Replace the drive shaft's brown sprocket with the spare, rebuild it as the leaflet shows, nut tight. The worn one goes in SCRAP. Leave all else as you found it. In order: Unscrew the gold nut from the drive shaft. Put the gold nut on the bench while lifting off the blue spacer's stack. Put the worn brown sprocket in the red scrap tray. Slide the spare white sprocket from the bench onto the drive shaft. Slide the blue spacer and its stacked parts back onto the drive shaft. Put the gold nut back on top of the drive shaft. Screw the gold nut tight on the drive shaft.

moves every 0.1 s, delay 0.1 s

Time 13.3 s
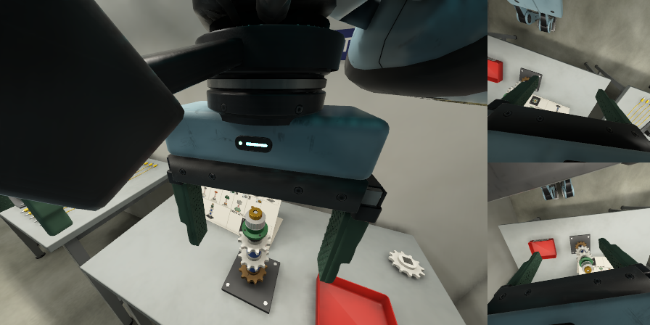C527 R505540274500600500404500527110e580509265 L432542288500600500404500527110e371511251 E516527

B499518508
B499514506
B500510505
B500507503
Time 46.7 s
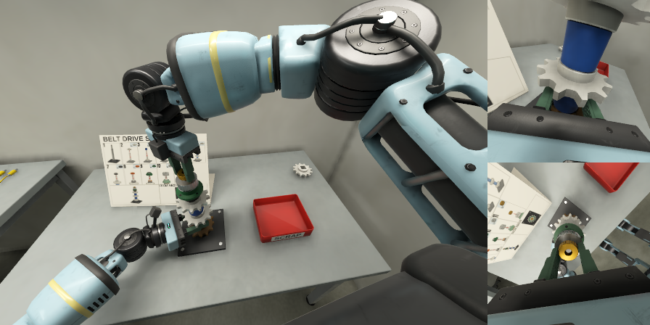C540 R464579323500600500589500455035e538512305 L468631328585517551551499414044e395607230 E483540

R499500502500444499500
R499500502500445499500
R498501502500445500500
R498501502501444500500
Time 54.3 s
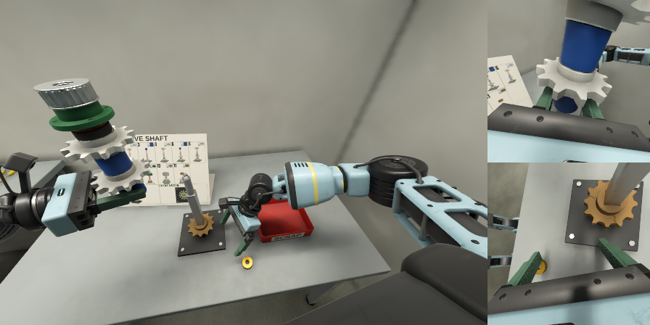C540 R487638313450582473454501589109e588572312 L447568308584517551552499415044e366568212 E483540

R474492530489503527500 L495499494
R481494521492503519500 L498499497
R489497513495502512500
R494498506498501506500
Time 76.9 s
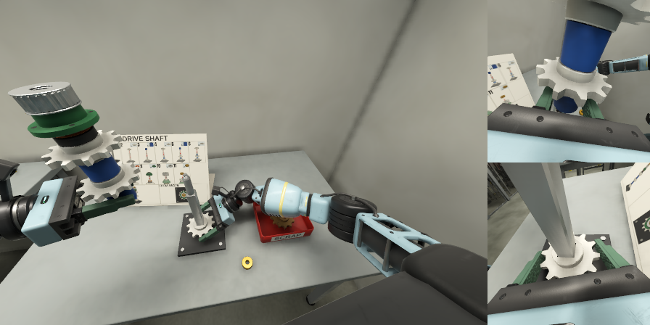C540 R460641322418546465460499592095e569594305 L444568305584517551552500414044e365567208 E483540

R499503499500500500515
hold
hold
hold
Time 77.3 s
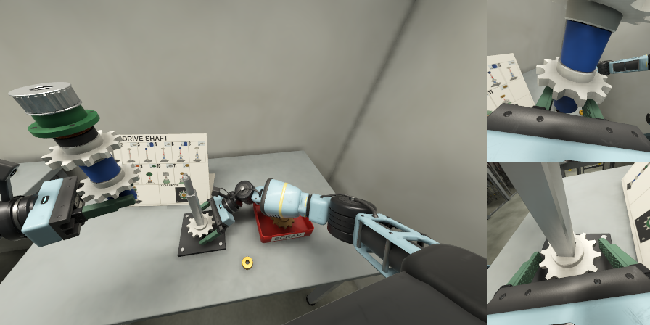C540 R460642322418546465460500592110e569595304 L444568305584517551552499414044e365567208 E483540

R502498501 L500498499
R507496503e505494503
R513492506e511492504
R524486510 L502498502
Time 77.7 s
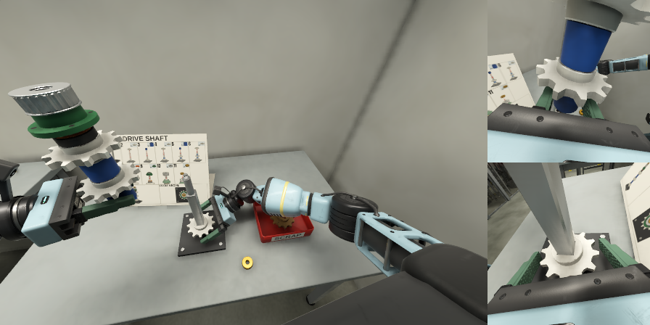C540 R462641323418546465460499592110e570594305 L444568305584517551552500414044e365567208 E483540

R533482512500500499500 L505498504
R535484506503499494500 L509498508
R533491494506498488500 L513499511
R532499478509496478500 L518498516
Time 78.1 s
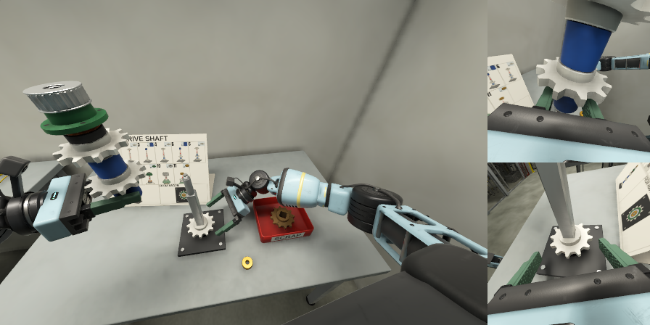C540 R475634326422552466459499591110e581588307 L447568308584517551552499414044e366567211 E483540

R534504465513495469500 L522498519
R536505459517495465500 L525497522
R538505458518495465500 L526497524
R538504461518495466500 L525498524
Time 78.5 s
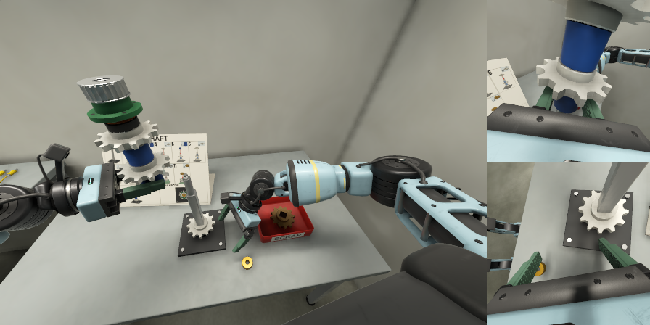C540 R490636310456586477453499588110e589569312 L457568317584517551552499414044e369569223 E483540

R535505465518495468500 L523498521500500500500
R526511474514496475500 L518497517
R517518483510497484500e473498505 L514497513
R509519491505499491500 L510498509
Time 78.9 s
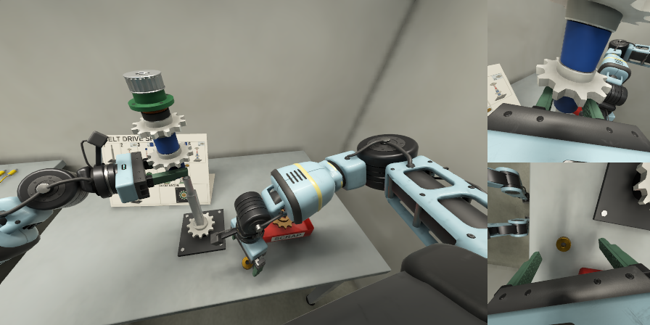C540 R504640297495600497447500585110e579559317 L466568326584518551552499414044e374568236 E483540

R503516497 L506498505
R500509499 L502497502
R500503499500499500500
hold
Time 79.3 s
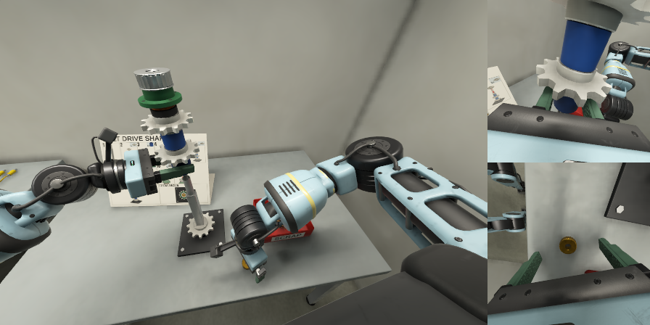C540 R505645296500600500447500585110e574561317 L468568328584518551552499414044e376568239 E483540

hold
hold
R500506499500500500460 L500502500
R499512499500500500460 L500508500
R500514499500500500460 L500516499
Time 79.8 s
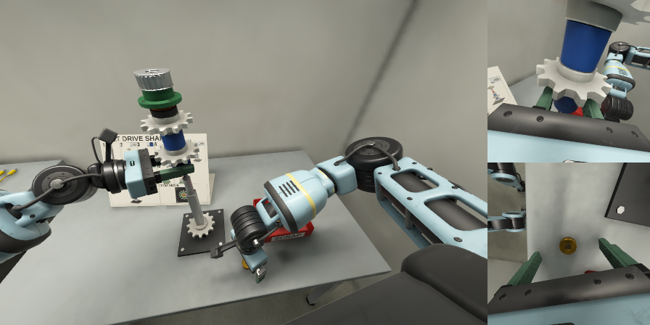C540 R505646295500600500446500584109e574562317 L468568328584518551552499414044e376568239 E483540

R500511500500500500465 L500522499
R500506499 L500527499
L501530500
L501531500
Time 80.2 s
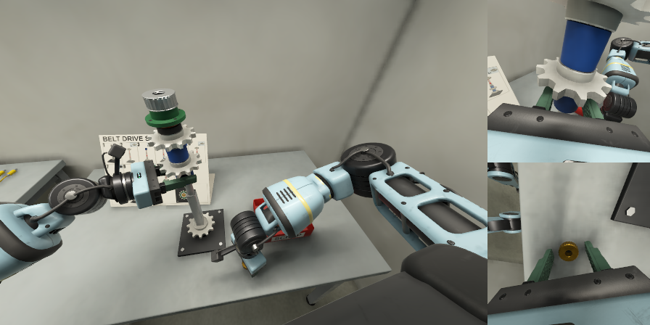C540 R505651295500600500446500584060e573565316 L468578328584518551552499414044e377575237 E483540

R500500500 L500531500
L499530499
L500531499
L501531500
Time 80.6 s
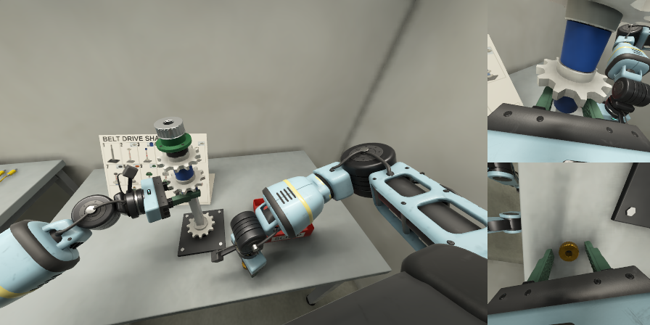C540 R505651295500600500446500584060e573565316 L468593328584518551551499414044e381585235 E483540

L500531500
L500530499
L500531499
L500531499e511517495
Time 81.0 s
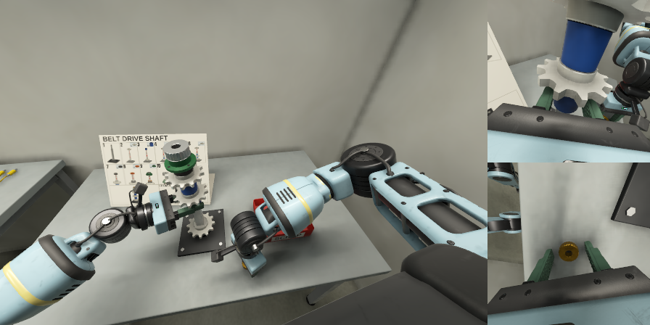C540 R505651295500600500446500584060e573565316 L468607328585518550551499414044e385594232 E483540

L500531500e512516496
L501530500e513517496
L500528499e513516496
L500522499e510511497
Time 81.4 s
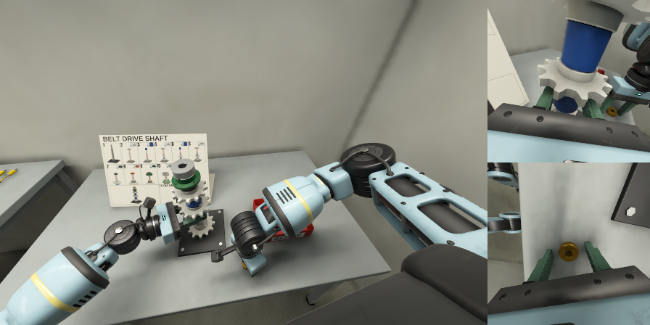C540 R505651295500600500446500584060e573565316 L468621328585517550551499414044e391602230 E483540

L500516500e508508498
L501511500e506506499
L500508499e503504499
Le501501500
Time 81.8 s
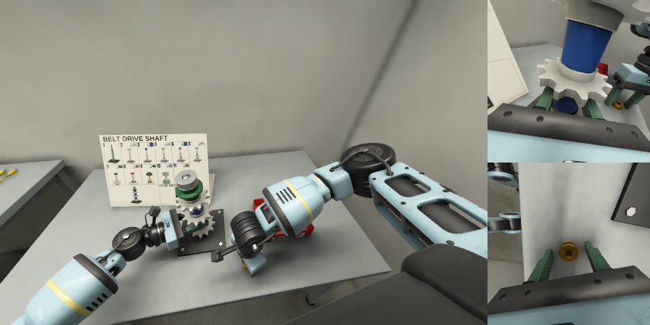C540 R505651295500600500446500584060e573565316 L468630328585517550551499414044e395607229 E483540

hold
hold
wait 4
R499500500
hold
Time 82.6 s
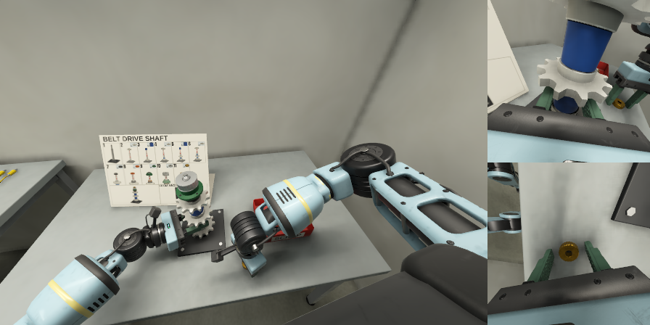C540 R505651295500600500446500584060e573565316 L468631328585517550551500414044e395607229 E483540

hold
hold
R500500500500500500460 L500501500500500500536
R500500500500500500460
R500500500500500500460
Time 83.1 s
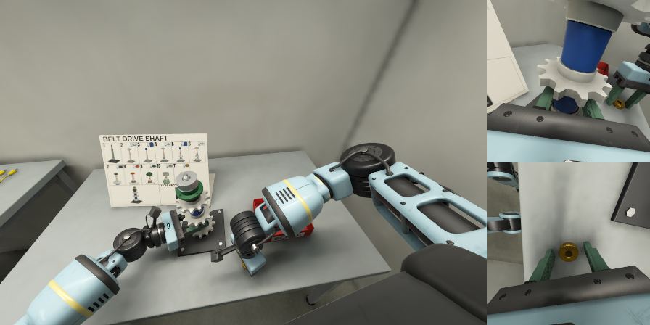C540 R505651295500600500446500584049e573565317 L468631328585517550551500414051e395607229 E483540

R500500500501500500460 L500501500
R500500500501500500490
R500500500500500500490
R500496500500500500490 L498499498
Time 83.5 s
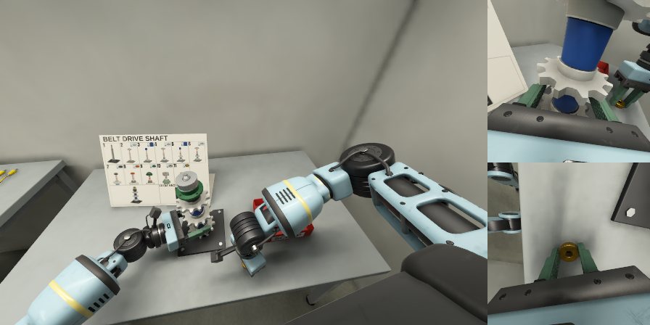C540 R505651295500600500446500584035e573565317 L468631328585517550551500414080e395607229 E483540

R500489500 L493498496
R500477500500495500500 L484496491
R500462500499486500500 L474495485
R499449500499476500500e504463503 L467493481
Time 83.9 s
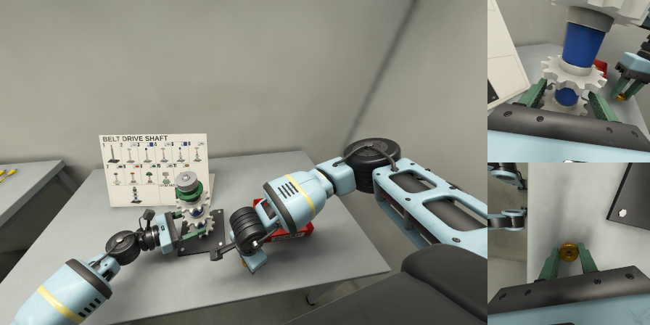C540 R505644295500600500441500581035e573562317 L463630325585517550551499414080e393606226 E483540

R499441499500468500500e504457502 L465493479
R498440500500464499500e504459500 L466492479
R495440502499463499500e502462498 L466493480
R490442506499463499500 L471493484
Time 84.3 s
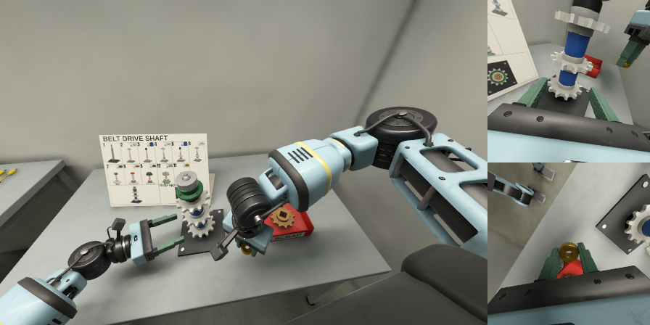C540 R504619296499600500410499544035e576545318 L448627316584517551551500414080e385603216 E483540

R485446510500463499500 L481497489
R478450515500463500500 L490498494
R471454520500464500500
R466457523500464499500
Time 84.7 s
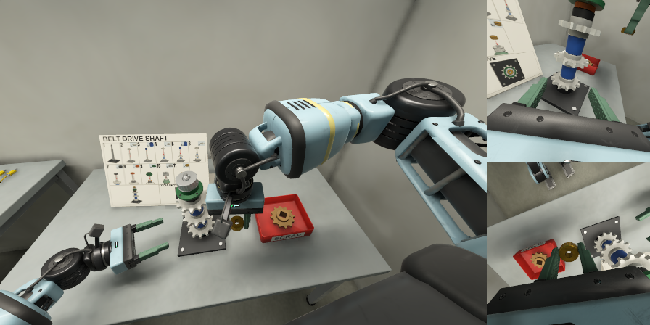C540 R496596301500600500401500489035e573532316 L441625311585517551551500414080e381599210 E483540

R462460526500464499500e467484496
R460464527500466500500
R461469527500468500500
R463479526500471500500
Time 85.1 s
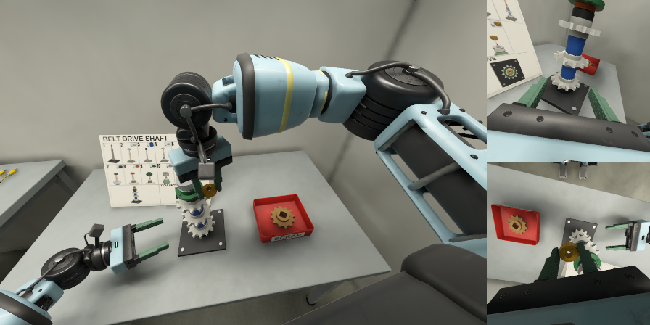C540 R480579312500600499419500441035e559526315 L441625311585517550551500414080e381599210 E483540

R465491524501476501500
R471499520501483501500
R479503515501489500500
R488503509501494500500
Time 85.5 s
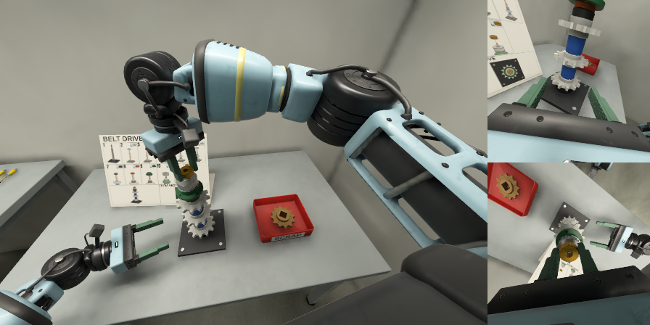C540 R466575322500600499442499418035e543527312 L441625311585517550551500414080e381599210 E483540

R496502504
hold
hold
hold
